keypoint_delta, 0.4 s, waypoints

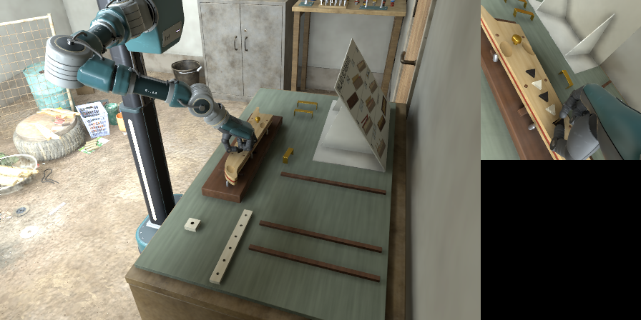R -27 631 906, -1 100 0, 98 1 21, 5, tips 18 32 106, 18 60 109, 7 44 68, -10 41 61, -21 40 55. Base. Camera 700, -3 59 81, 100 4 0

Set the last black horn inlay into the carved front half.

R500501500495500500504501501t500497501i500501500m500500500r500500500l500500500 B500500500
